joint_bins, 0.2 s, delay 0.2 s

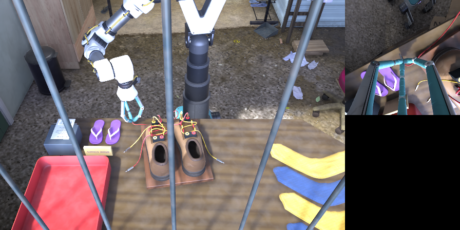R joints -8 51 10 118 -126 106 173, 345 -374 838, 1 1 -100, 92 39 1, 1, tips 0 -5 199, 8 5 200, -6 2 199. Torso joints 402. Base. Camera 1298 -305 1835, -69 8 -72, 14 99 -2

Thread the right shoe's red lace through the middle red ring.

126 125 129 126 124 126 125 0 128 128 128 128 128 128 128 128 128 128 128 128 128
